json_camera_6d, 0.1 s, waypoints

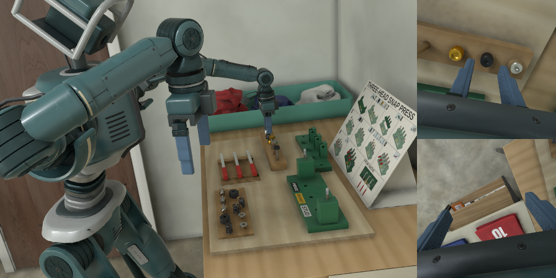R -22 24 789, 12 91 39, 23 -41 88, 110. L 236 -42 1704, 13 92 37, -3 -37 93, 36. Base. Camera 735, -12 -91 -39
{"right": {"position": [-0.022, 0.024, 0.789], "rotation": [-0.965, 0.018, 0.260, 0.231, -0.406, 0.884], "gripper": 0.110}, "left": {"position": [0.236, -0.042, 1.704], "rotation": [-0.991, 0.130, 0.018, -0.032, -0.374, 0.927], "gripper": 0.036}, "base": [0.000, 0.000, 0.000]}

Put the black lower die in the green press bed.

{"right": {"position": [-0.022, 0.024, 0.789], "rotation": [-0.966, 0.018, 0.260, 0.230, -0.406, 0.884], "gripper": 0.110}, "left": {"position": [0.236, -0.041, 1.705], "rotation": [-0.991, 0.131, 0.018, -0.033, -0.374, 0.927], "gripper": 0.036}, "base": [0.000, 0.000, 0.000]}
